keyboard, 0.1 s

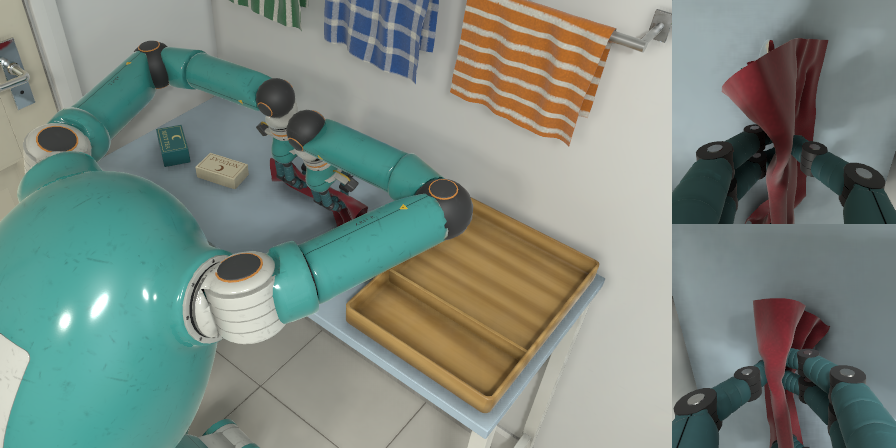R 13 910 1054, 25 93 28, -60 38 -70, 0, tips 0 -16 145, 12 2 146, -12 2 146. L -66 914 1128, 17 97 19, 63 -26 73, 0, tips 0 11 145, 12 -6 147, -12 -4 147. Base. Camera 966, 1 68 73, 100 -1 0

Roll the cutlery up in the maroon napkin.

R> s1 L> s1
